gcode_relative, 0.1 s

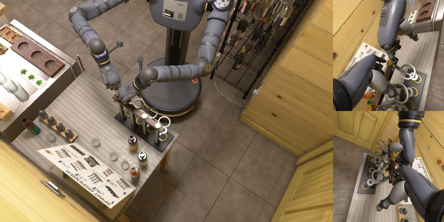R 561 -174 286, 0 0 -100, 69 73 0, 71, tips 15 -12 123, 18 104 125, 6 43 74, -10 40 66, -21 39 60. L 612 -96 287, 0 0 -100, -48 88 0, 74, tips 15 12 123, 14 -110 122, 6 -44 74, -10 -40 66, -21 -39 60. Base. Camera 1161 193 1463, -41 -7 -91, -26 96 4

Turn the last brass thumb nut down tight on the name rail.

T1 G91 G1 X-0.6 Y-12.5 Z0.0 A0.0 B0.0 C0.0 S72.8
T1 M100 (index) -1.2 -2.5 0.5
T2 G91 G1 X1.0 Y12.5 Z-0.9 A0.0 B0.0 C0.0 S73.5
T2 M100 (index) 0.3 4.4 0.9
